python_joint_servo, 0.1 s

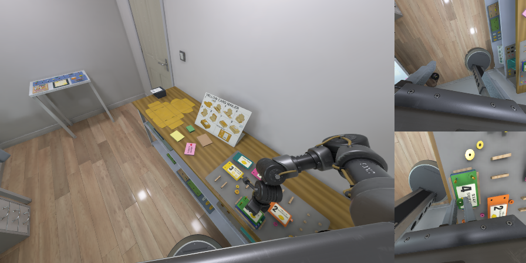R joints 63 47 -113 129 -67 -40 -48, 276 -290 112, 0 0 -100, 58 -82 0, 16. L joints -1 134 11 121 -71 41 134, 349 468 570, 0 0 -100, 0 -100 0, 110. Torso joints 923. Base. Head -7 46. Camera 131 -10 820, 69 -9 -72, -12 -99 0
right.servo_j([1.102, 0.813, -1.966, 2.252, -1.161, -0.706, -0.832])
right.gripper.move(0.016)
left.servo_j([-0.013, 2.336, 0.200, 2.120, -1.232, 0.720, 2.335])
left.gripper.move(0.110)
torso.move(0.923)
base.move(0.000, 0.000, 0.000)
head.move(-0.124, 0.802)

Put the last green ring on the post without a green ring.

right.servo_j([1.116, 0.736, -1.938, 2.166, -1.171, -0.651, -0.801])
right.gripper.move(0.010)
left.servo_j([-0.010, 2.337, 0.202, 2.123, -1.232, 0.721, 2.338])
